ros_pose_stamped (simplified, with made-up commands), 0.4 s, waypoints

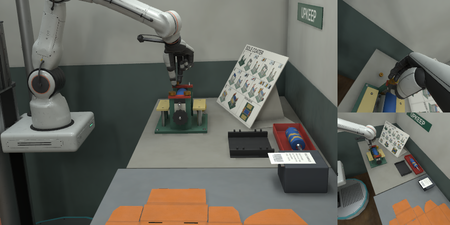R 550 139 165, 2 10 -99, 17 98 10, 17, tips 22 46 177, 34 83 178, 9 86 178, -14 57 93, -30 56 83. Base. Camera 669 -1569 532, -9 96 -28, 100 8 -5
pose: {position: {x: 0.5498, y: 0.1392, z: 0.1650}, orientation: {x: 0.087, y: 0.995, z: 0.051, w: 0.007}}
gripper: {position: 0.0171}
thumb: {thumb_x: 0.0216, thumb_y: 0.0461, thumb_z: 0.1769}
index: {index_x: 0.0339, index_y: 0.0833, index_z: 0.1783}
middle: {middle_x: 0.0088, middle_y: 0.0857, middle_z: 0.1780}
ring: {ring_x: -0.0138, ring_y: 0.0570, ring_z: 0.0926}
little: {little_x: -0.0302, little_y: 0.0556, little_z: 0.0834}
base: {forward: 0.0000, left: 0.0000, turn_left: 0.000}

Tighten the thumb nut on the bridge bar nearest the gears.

pose: {position: {x: 0.5502, y: 0.1396, z: 0.1645}, orientation: {x: 0.187, y: 0.981, z: 0.050, w: 0.011}}
gripper: {position: 0.0003}
thumb: {thumb_x: 0.0249, thumb_y: 0.0834, thumb_z: 0.1624}
index: {index_x: 0.0306, index_y: 0.0640, index_z: 0.1711}
middle: {middle_x: 0.0078, middle_y: 0.0674, middle_z: 0.1696}
ring: {ring_x: -0.0137, ring_y: 0.0569, ring_z: 0.0856}
little: {little_x: -0.0289, little_y: 0.0566, little_z: 0.0779}
